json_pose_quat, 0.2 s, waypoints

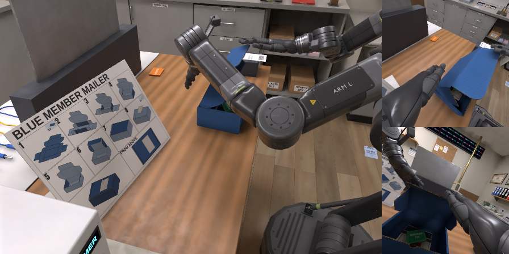R 415 -9 193, 50 30 -82, 85 2 52, 29, tips 55 104 74, 27 143 97, 5 153 102, -17 144 97, -40 123 85. L 491 185 193, -50 -42 -76, -85 41 33, 29, tips 55 -104 74, 27 -143 96, 4 -153 102, -18 -145 97, -40 -123 85. Base. Camera 142 959 637, 40 -70 -59, -87 -49 0
{"right": {"position": [0.415, -0.009, 0.193], "rotation": [0.089, 0.639, 0.707, 0.290], "gripper": 0.029, "thumb": [0.055, 0.104, 0.074], "index": [0.027, 0.143, 0.097], "middle": [0.005, 0.153, 0.102], "ring": [-0.017, 0.144, 0.097], "little": [-0.040, 0.123, 0.085]}, "left": {"position": [0.491, 0.185, 0.193], "rotation": [0.347, 0.540, -0.766, 0.032], "gripper": 0.029, "thumb": [0.055, -0.104, 0.074], "index": [0.027, -0.143, 0.096], "middle": [0.004, -0.153, 0.102], "ring": [-0.018, -0.145, 0.097], "little": [-0.040, -0.123, 0.085]}, "base": [0.000, 0.000, 0.000]}

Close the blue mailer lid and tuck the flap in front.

{"right": {"position": [0.401, -0.003, 0.177], "rotation": [0.157, 0.590, 0.753, 0.246], "middle": [0.004, 0.153, 0.102], "ring": [-0.018, 0.144, 0.098], "little": [-0.040, 0.122, 0.086]}, "left": {"position": [0.502, 0.151, 0.164], "rotation": [0.384, 0.532, -0.754, -0.003], "gripper": 0.030, "thumb": [0.056, -0.104, 0.075], "index": [0.027, -0.144, 0.096], "middle": [0.004, -0.153, 0.101], "little": [-0.039, -0.122, 0.086]}}
